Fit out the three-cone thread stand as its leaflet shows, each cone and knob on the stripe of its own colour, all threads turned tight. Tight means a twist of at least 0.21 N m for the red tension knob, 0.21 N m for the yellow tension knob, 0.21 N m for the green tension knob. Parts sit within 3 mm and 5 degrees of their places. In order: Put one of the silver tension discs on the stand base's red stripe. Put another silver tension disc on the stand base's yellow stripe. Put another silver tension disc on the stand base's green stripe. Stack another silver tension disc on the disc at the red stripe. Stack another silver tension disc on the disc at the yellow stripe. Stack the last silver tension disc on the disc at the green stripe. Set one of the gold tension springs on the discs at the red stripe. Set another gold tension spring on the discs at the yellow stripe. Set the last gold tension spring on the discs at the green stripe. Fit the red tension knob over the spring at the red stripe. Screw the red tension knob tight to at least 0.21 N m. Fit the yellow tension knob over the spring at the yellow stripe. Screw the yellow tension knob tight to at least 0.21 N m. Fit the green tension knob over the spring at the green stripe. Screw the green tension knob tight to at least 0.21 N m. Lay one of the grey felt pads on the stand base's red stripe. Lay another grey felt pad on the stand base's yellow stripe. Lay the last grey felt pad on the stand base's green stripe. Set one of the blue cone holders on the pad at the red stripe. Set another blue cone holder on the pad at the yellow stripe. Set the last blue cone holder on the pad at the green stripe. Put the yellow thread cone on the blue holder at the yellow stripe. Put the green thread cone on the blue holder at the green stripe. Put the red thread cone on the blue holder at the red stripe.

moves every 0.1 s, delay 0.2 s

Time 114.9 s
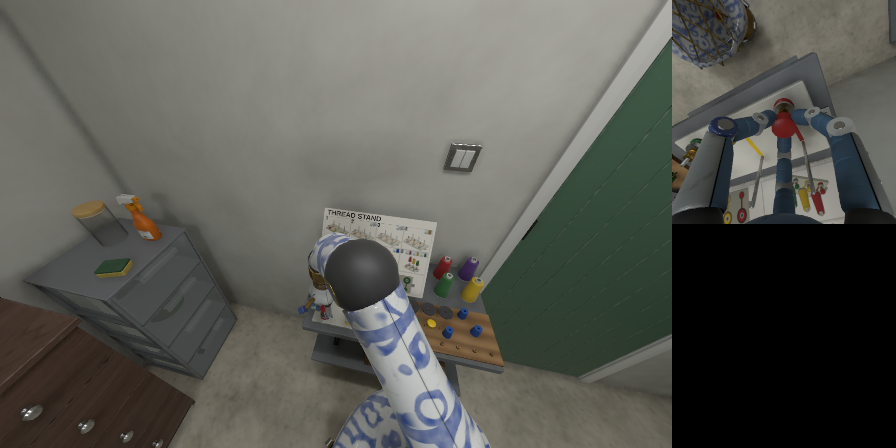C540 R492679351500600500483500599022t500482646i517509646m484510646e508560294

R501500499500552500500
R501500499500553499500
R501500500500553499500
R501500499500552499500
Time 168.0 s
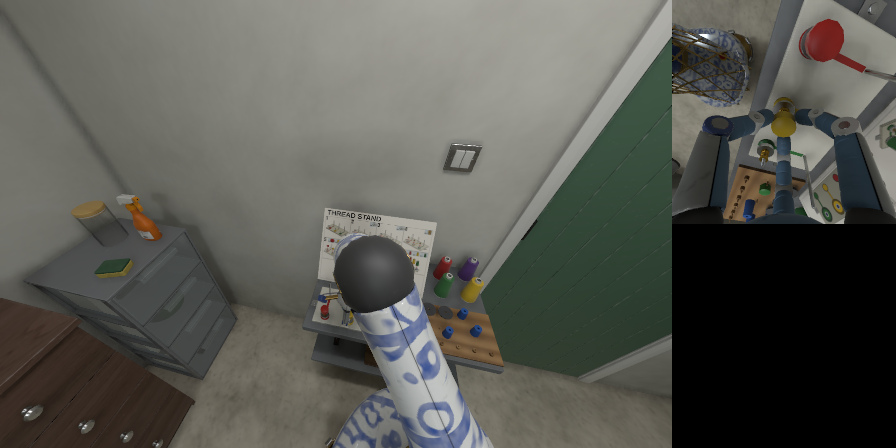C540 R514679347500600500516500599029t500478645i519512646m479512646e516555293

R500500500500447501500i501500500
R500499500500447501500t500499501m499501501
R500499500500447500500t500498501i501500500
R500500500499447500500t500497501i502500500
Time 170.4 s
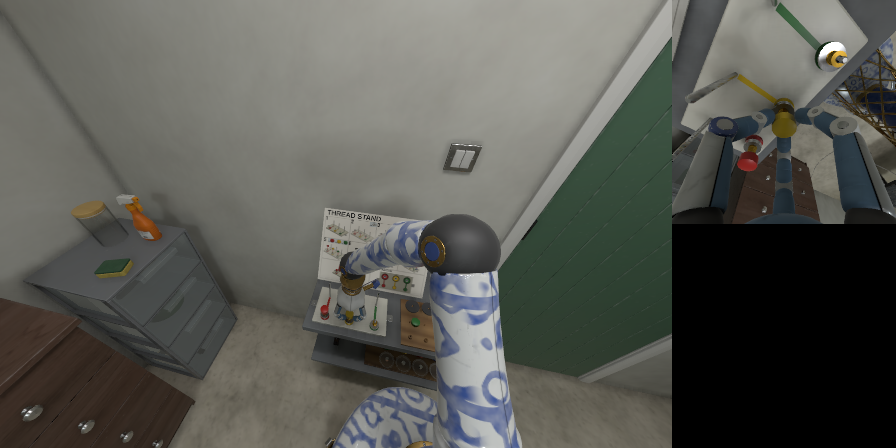C540 R514679347500600500486500401026t500480647i519511647m482511647e543555302

R500500500500551499500t500508496i491495495m509494495
R500500500500553499500t500514493i484492491m516490491
R500500500500553499500t500517492i480490489m520487488
R500499500501552499500m519487489
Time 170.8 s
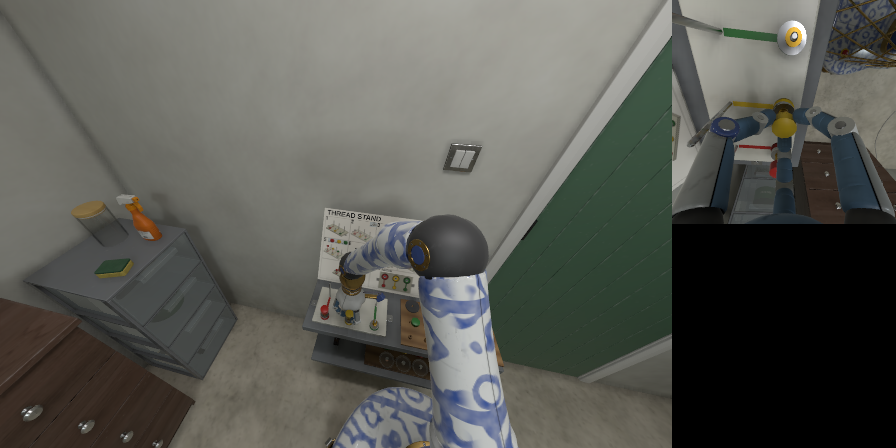C540 R514679347500600500425500434023t500481647i518510647m484511647e537554300

R501499500501552499500m518487489
R501499500500553500500
R501499500500553500500e482500494
R500499500500552499500
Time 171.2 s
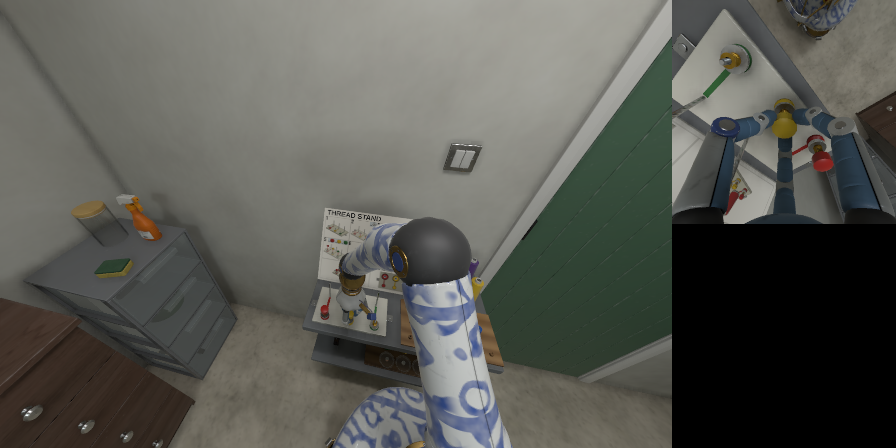C540 R514679347500600500400500507022t500482646i517510646m485511646e531554298

R500499500500552499500
R501499500500552499500
R501499500501552499500m517486489
R501499500501553499500
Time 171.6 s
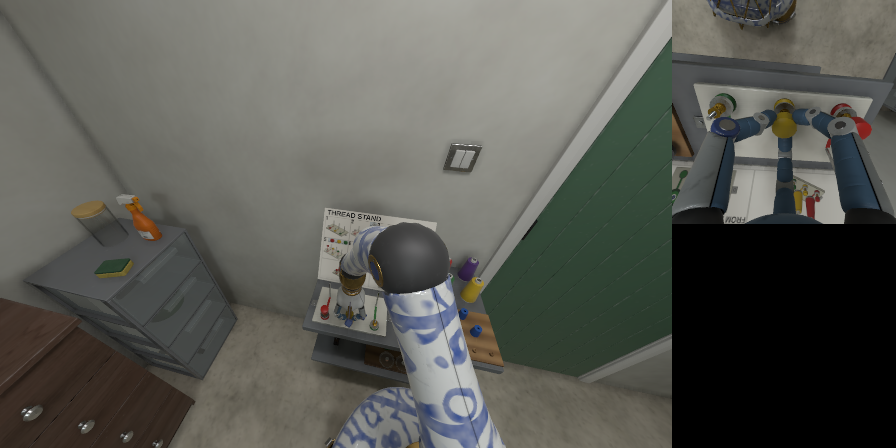C540 R514679347500600500434500575022t500482647i518510646m485511646e523554296

R501499500500553500500
R501499501500552500500
R501499501500552499500
R501499500501552499500i480491489m516486489e480505493
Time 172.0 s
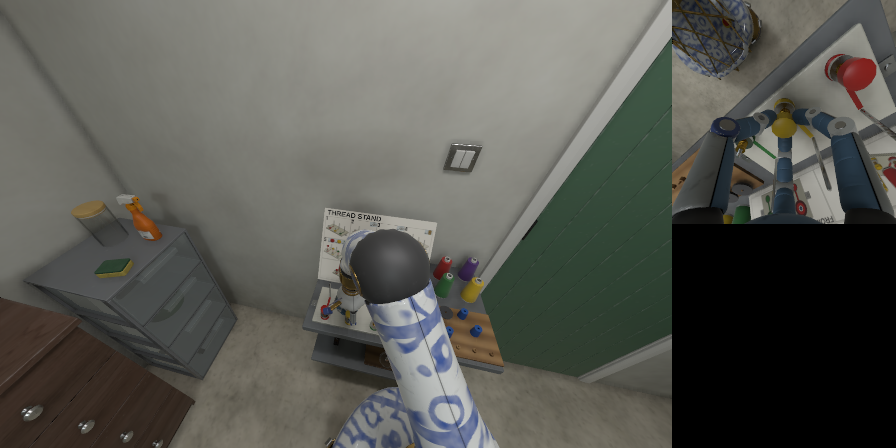C540 R513679347500600500507500600022t500482647i518509646m485510646e517555294

R502499500501552499500
R502499500500553499500
R502499501500553499500
R502499500500552499500
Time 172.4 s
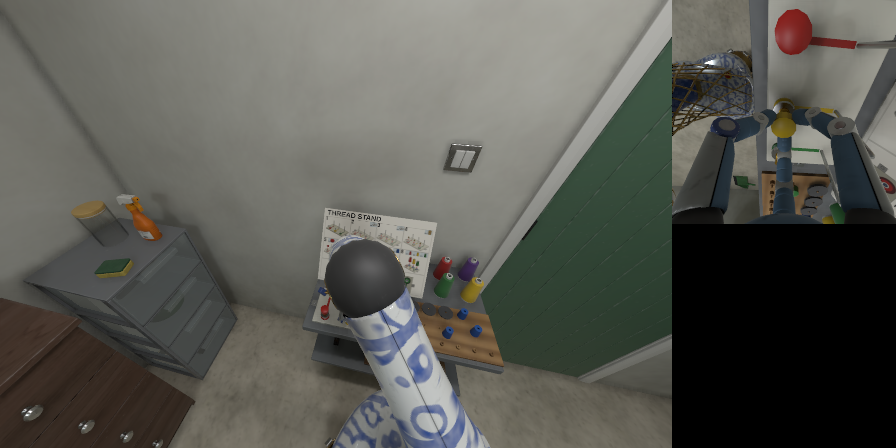C540 R513680347500600500576500565022t500481647i517509646m484509646e509558291

R502499500501552499500
R502499500501553499500i482492490
R502499500501553499500e481511493
R502499500500552499500
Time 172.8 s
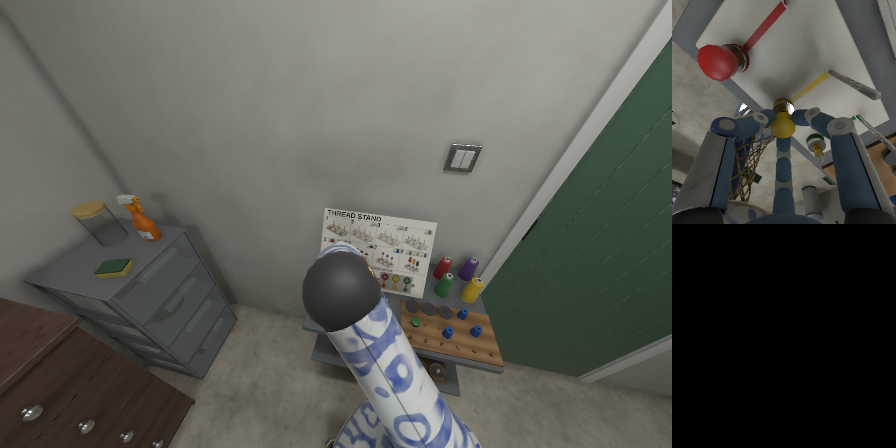C540 R513680347500600500600500492022t500481647i516509646m483509646e502561289

R502499500500552499500
R502499500500553499500
R502498500501553499500
R501498500501549499500i484490491m520488489e484513494
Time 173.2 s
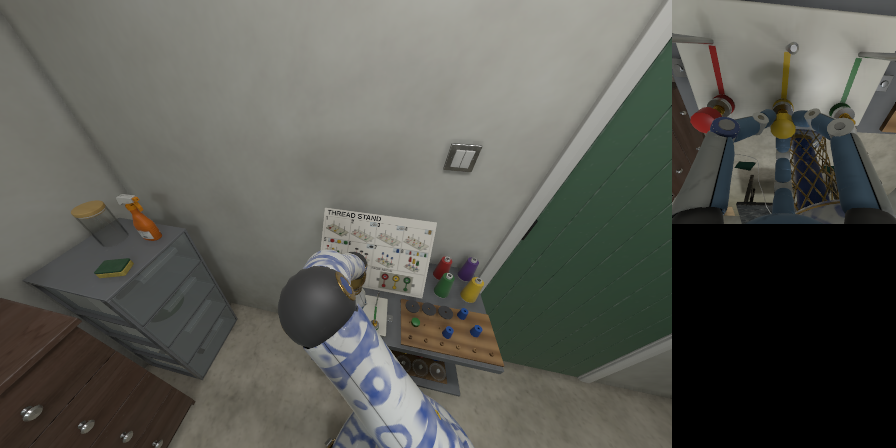C540 R513679347500600500565500424022t500481647i515510646m482508647e495565287

R501499500500530500500
R501499501500511500500
hold
hold
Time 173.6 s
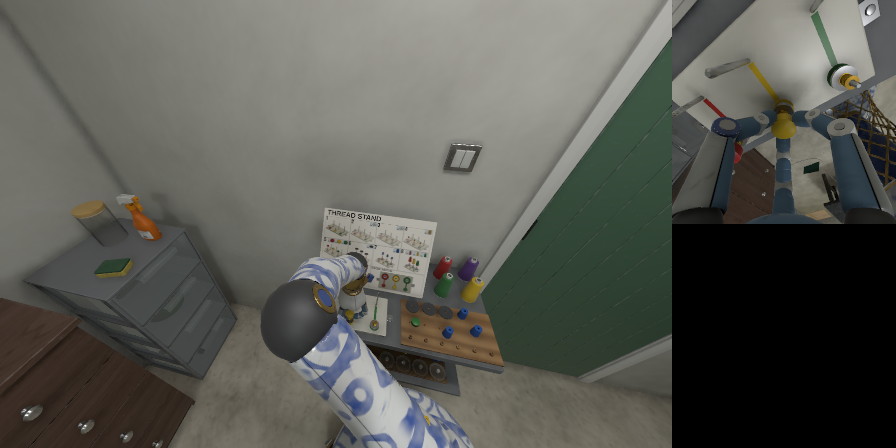C540 R513679347500600500523500403022t500482647i515511646m482510647e491569285

R501499499t500511495i488491493m516490492
R501499499500498500500t500504498i496497498m505496498
R500499499500496500500t500499500i500501500m499500500
R500500499499491500500t500499500i501501500m499501500
R500500499499474500500t500499500i502501500m499501500
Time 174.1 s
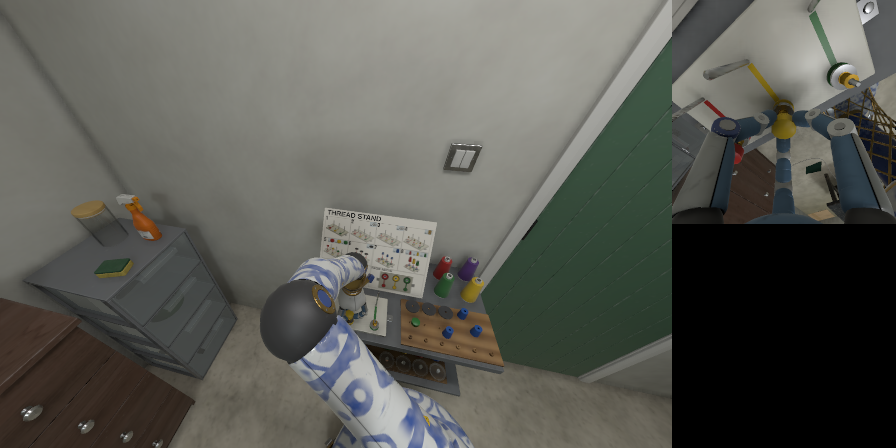C540 R513679347500600500524500403023t500481647i516511646m481509647e491568285

R500500499500457500500t500499500i502501500m498502500
R500500499500449500500t500495499i505502500m496503499e513489504
R500500499500447500500t500495499i504501500m497503499
R500500500499447500500m499501500
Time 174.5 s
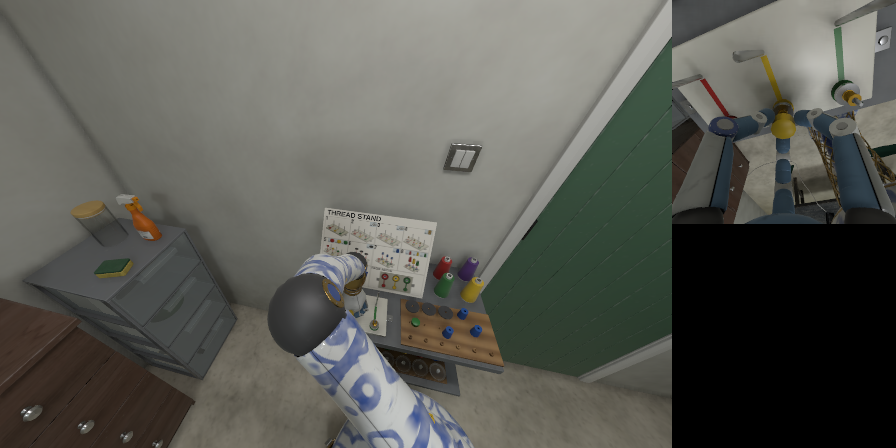C540 R513679347500600500565500424029t500478647i518513646m479511647e495565287

R501499500499447501500
R500499500500447501500t500501500i501499500m501500500
R500500500500448501500t500501500e515492504
R500500500499448500500
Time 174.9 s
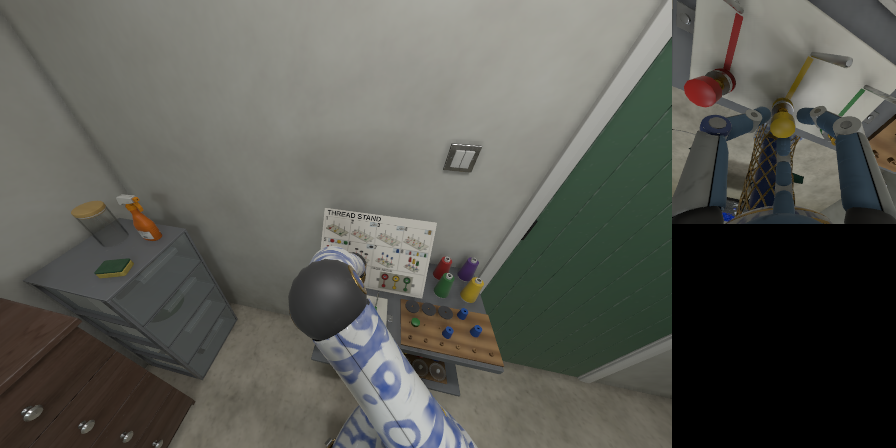C540 R514680346500600500600500493036t500474646i521513646m477513647e503560289

R500499500499447500500
R500499500500447501500
R500500500500448501500
R500500499499448501500
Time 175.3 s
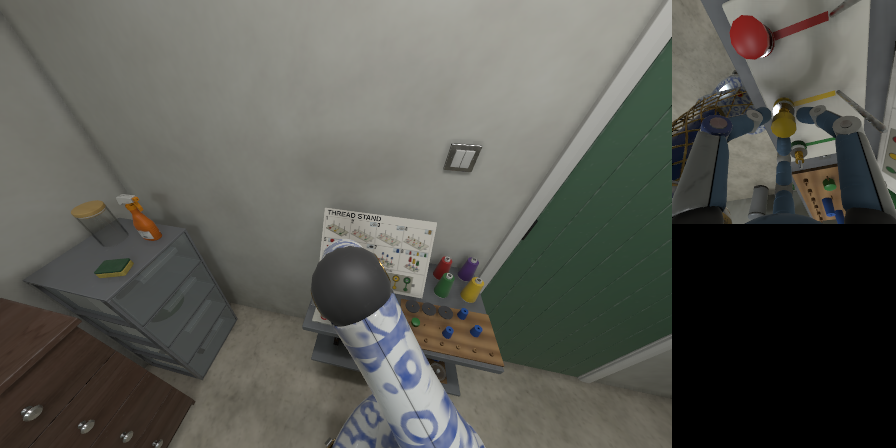C540 R513679346501600500575500566034t500475646i522512646m478513647e510557291

R500500500499447500500
R500499500500447500500
R500499500500448501500e514497505
R500500499499448501500
